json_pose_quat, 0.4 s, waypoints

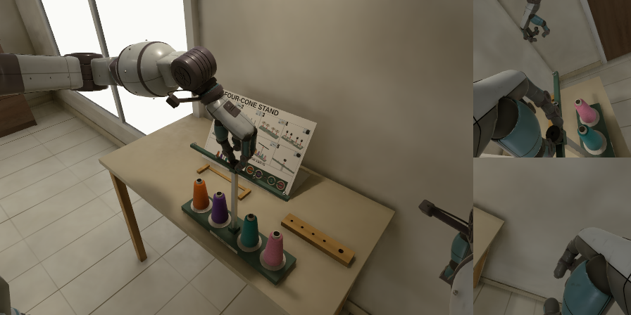R 776 -497 242, -1 -1 -100, 100 0 -1, 20, tips 24 30 133, 25 87 135, 9 54 93. L 577 -8 305, 1 0 -100, -48 88 0, 2, tips 9 -43 153, 37 -75 155, 9 -55 87. Base. Camera 204 -492 789, 49 62 -61, 79 -61 1
{"right": {"position": [0.776, -0.497, 0.242], "rotation": [0.000, -0.706, -0.708, 0.005], "gripper": 0.020, "thumb": [0.024, 0.030, 0.133], "index": [0.025, 0.087, 0.135], "middle": [0.009, 0.054, 0.093]}, "left": {"position": [0.577, -0.008, 0.305], "rotation": [0.004, -0.248, 0.969, 0.000], "gripper": 0.002, "thumb": [0.009, -0.043, 0.153], "index": [0.037, -0.075, 0.155], "middle": [0.009, -0.055, 0.087]}, "base": [0.000, 0.000, 0.000]}

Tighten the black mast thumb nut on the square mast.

{"right": {"gripper": 0.021, "thumb": [0.024, 0.029, 0.133], "middle": [0.009, 0.054, 0.092]}, "left": {"thumb": [0.003, -0.042, 0.153], "index": [0.042, -0.076, 0.154]}}
